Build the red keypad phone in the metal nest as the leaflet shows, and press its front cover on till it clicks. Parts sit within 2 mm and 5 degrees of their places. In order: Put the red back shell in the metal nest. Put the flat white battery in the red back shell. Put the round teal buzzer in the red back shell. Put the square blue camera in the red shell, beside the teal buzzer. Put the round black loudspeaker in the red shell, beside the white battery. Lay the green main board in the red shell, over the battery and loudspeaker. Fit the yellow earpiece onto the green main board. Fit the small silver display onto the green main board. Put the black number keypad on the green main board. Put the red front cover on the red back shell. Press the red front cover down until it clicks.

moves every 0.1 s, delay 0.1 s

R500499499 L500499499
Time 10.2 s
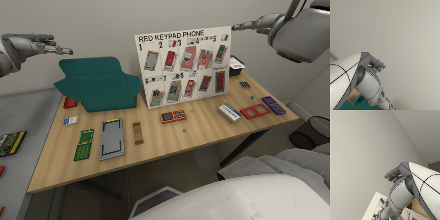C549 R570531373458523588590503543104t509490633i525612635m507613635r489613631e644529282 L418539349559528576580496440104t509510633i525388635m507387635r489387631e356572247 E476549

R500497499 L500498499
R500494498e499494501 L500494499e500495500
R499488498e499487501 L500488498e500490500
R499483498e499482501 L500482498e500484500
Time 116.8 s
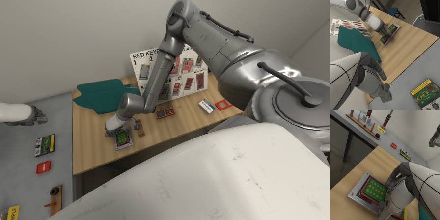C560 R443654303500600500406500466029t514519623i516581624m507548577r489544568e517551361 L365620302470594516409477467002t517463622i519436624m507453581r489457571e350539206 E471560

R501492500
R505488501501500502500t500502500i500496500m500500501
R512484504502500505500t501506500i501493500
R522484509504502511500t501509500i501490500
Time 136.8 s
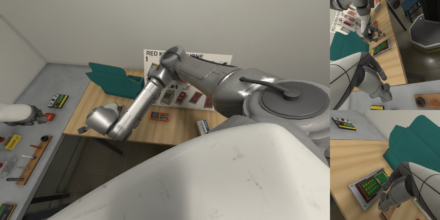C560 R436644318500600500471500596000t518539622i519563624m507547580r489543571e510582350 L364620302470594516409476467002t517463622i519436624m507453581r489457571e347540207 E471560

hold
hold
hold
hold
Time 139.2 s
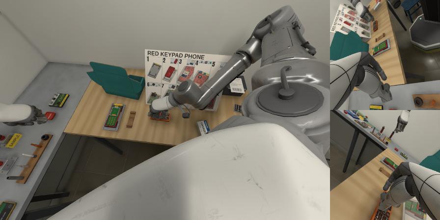C560 R494644321489599496401489499000t518539622i519563624m507547580r489543571e590554355 L365620302470594516409477467002t517463622i519436624m507453581r489457571e349539206 E471560

R566502500502490501500
R564501501502494500500
R561500502501496499500
R559499502501497497500
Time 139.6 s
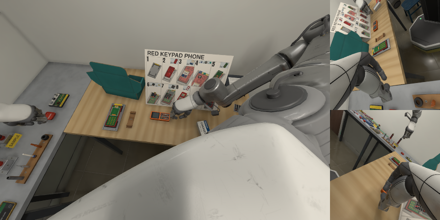C560 R520644322487599498402487485000t518539622i519563624m507547580r489543571e616547337 L365620302470594516409477467002t517463622i519436624m507453581r489457571e349539206 E471560

R556498503502498496500
R554496504503499496500
R556495505503498494500
R558493506503497492500
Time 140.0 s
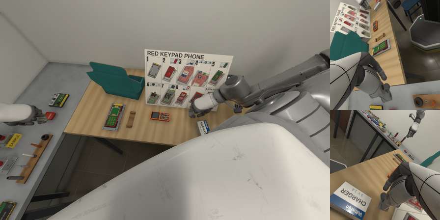C560 R543643324492600501402492482000t518539622i519563624m507547580r489543571e630536319 L364620303470594516409477467002t517463622i519436624m507453581r489457571e349540206 E471560

R559490509504496491500
R560487513504496489500
R559485517504496488500
R558485522503495489500
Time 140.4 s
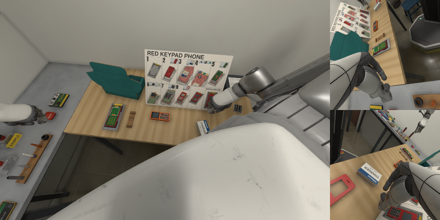C560 R567639330505600505403506477000t518539622i519563624m507547580r489543571e628516314 L364620303470594516409477467002t517463622i519436624m507453581r489457571e349540207 E471560

R556485527501495491500
R552486532499496492500
R546487535498497494500
R541488537498498497500
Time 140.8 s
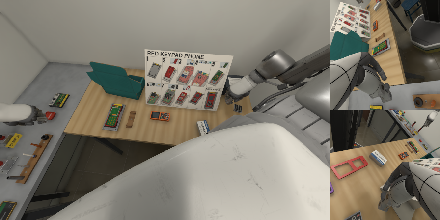C560 R590633342516598507406518471000t518539622i519563624m507547580r489543571e622504313 L364620303470594516409477467002t517463622i519436624m507453581r489457571e349540207 E471560

R536490539498500499500
R530492542498501501500
R522494546500502503500
R512497549502504506500
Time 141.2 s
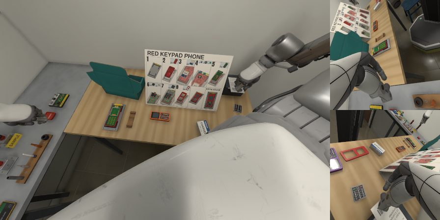C560 R604629360516599504406516470000t518539622i519563624m507547580r489543571e623508315 L364620303470594516409477467002t517463622i519436624m507453581r489457571e349540206 E471560

R499500549505506508500
R487503547508508510500
R477504543511509512500
R471505536513509513500
